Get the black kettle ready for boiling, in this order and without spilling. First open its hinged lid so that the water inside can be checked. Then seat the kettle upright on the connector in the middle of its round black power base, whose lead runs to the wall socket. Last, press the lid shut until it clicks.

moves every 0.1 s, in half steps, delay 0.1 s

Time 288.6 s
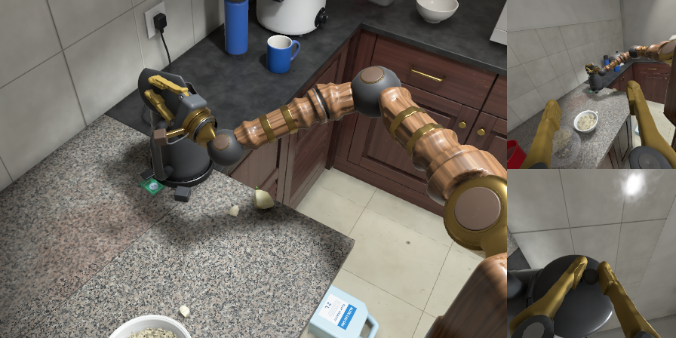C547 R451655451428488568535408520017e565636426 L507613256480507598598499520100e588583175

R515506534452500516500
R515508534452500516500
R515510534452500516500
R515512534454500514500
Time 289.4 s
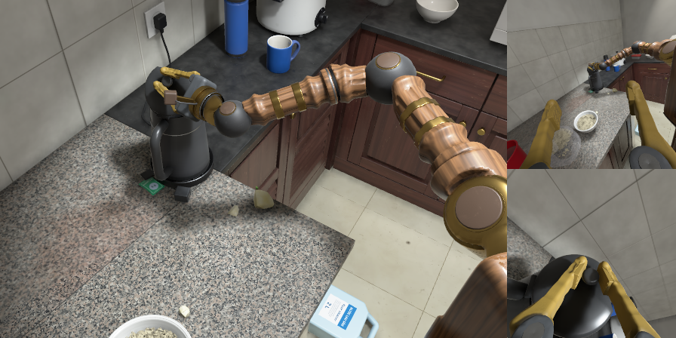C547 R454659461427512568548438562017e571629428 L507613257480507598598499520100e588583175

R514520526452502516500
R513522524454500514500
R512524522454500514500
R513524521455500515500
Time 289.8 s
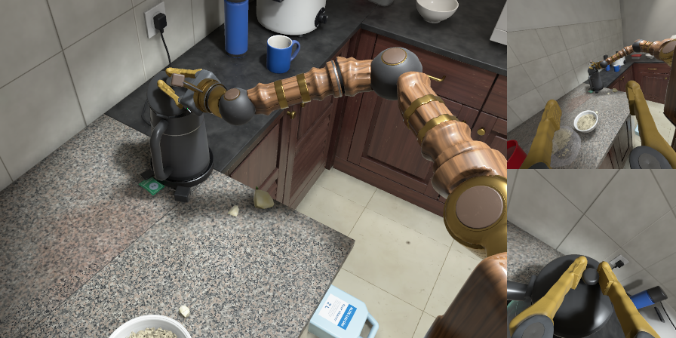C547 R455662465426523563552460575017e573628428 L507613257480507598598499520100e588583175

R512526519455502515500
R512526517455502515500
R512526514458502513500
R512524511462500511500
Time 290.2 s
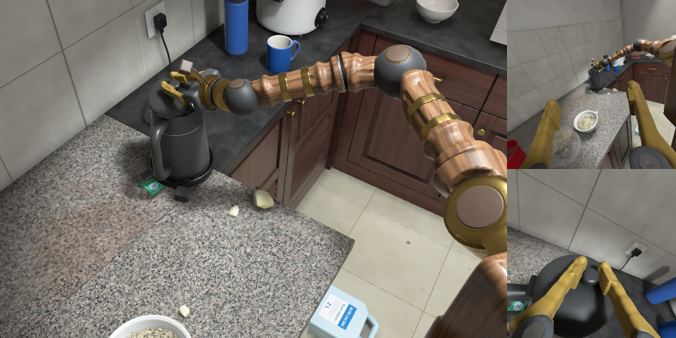C547 R456667468424531557555485582017e574627428 L507613257480507598598498520100e588583175

R510522510468500511500
R510520507479500508500
R510516504
hold
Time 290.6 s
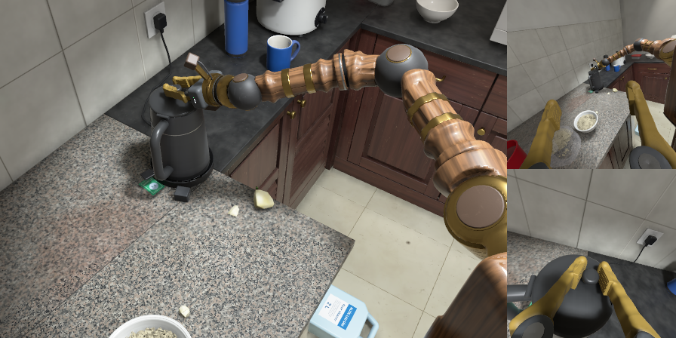C547 R457670469422535551555500584017e575627429 L507613256480507598598498520100e588583175

R509510503
hold
hold
R506502500500500500500
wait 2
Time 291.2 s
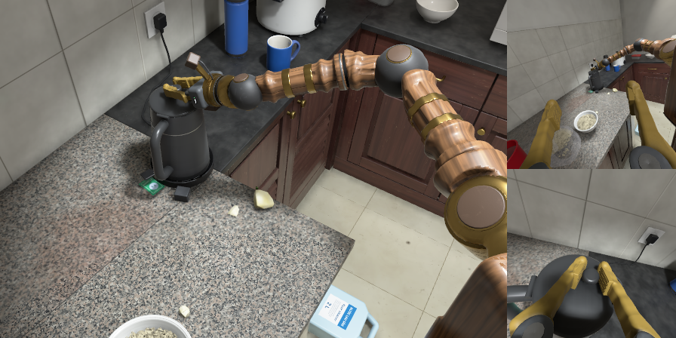C547 R457670469422535551555501584016e575627429 L507613256480507598598499520100e588583175

R506502500500500500497
R506500500500500500496
R506500500500500500508
hold
hold
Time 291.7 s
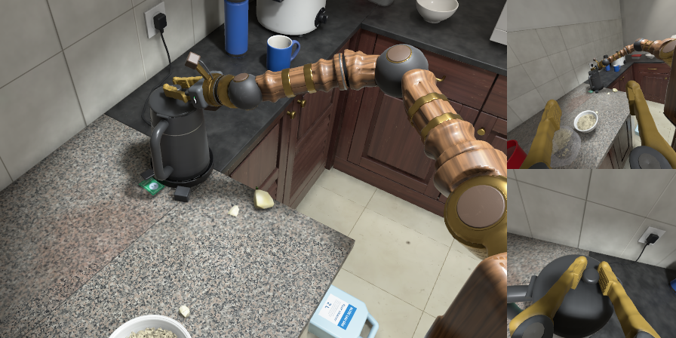C547 R457670469422536551555501584016e575627429 L507613257480507598598499520100e588583175

R506500500501500501530
hold
hold
hold
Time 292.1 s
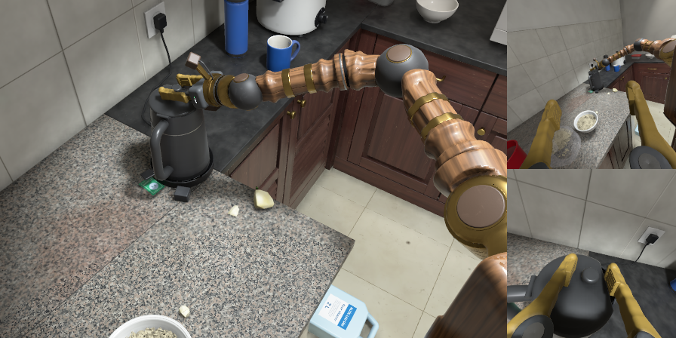C547 R457670469422535551555501584046e575627429 L507613257480507598598499520100e588583175

R506500500500500500500
R513492495501500499500
R527482489501500499524
R543462477
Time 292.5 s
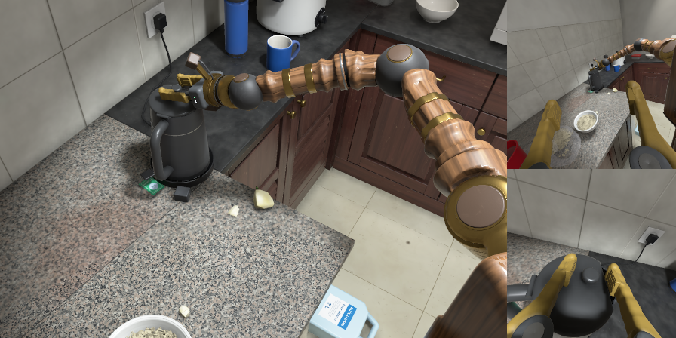C547 R458669468422536551555500584048e576626429 L507613257480507598598498520100e588583175

R558444464
R573428448
R586416432
R590416425e558448494
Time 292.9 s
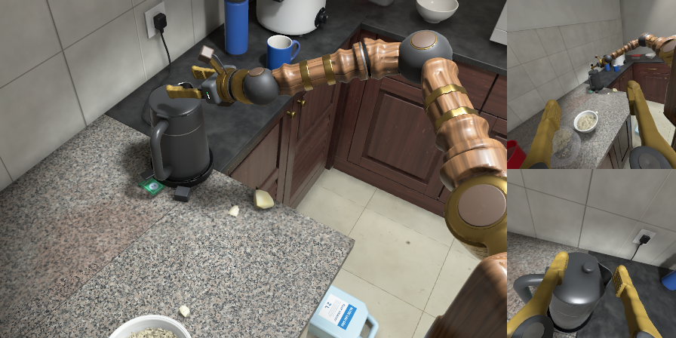C547 R468659461422536552555500583070e587617429 L507613257480507598598498520100e588583175

R586420427e548450490
R570434437
R554450452
R534468469500500500500
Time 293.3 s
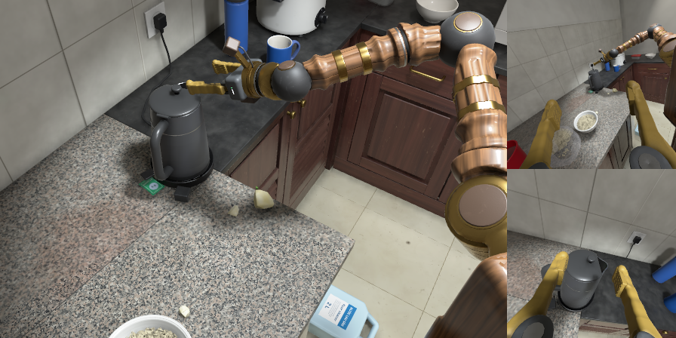C547 R479648450422535552555500583070e599609427 L507613256480507598598499520100e588583175

hold
R510492495
hold
hold
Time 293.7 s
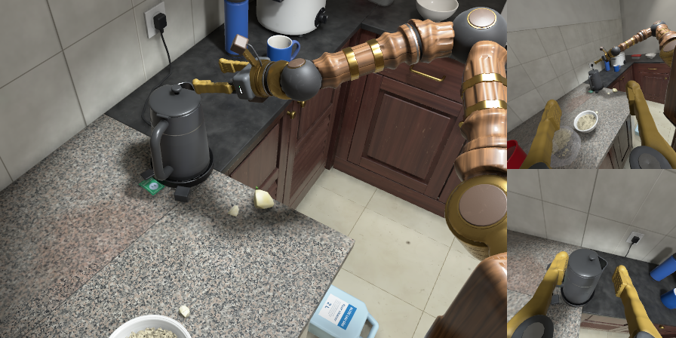C547 R481647448422536552555500583070e601607426 L507613257480507598598498520100e588583175

hold
hold
hold
hold
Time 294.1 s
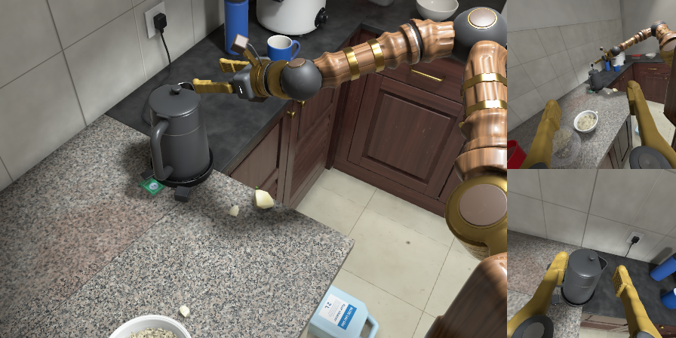C547 R481646448422536552555500583070e601607426 L507613257480507598598499520100e588583175

R504498501
hold
hold
hold
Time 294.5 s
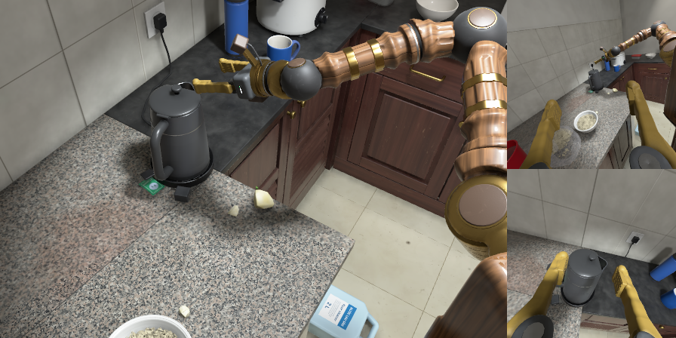C547 R481646448422536552555500583070e601607426 L507613257480507598598499520100e588583175

done
